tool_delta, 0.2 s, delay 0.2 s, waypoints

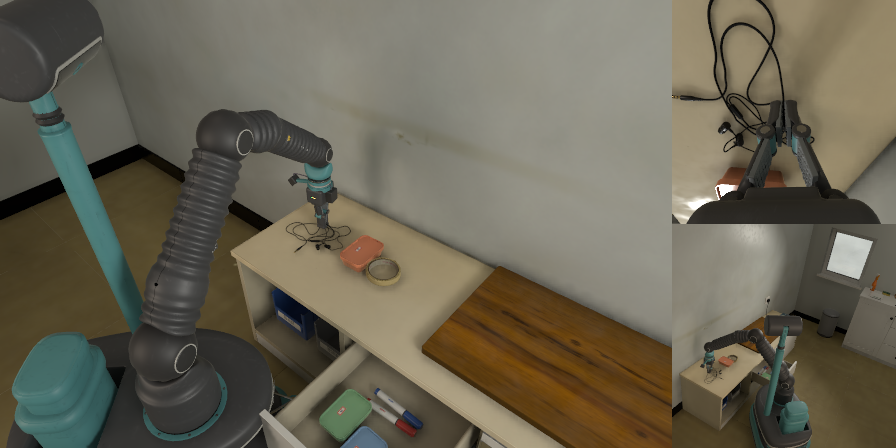R -76 854 1118, 0 100 0, 51 0 86, 2. Camera 1282, -3 61 79, 100 4 0

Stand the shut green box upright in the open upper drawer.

R508493508500500473499
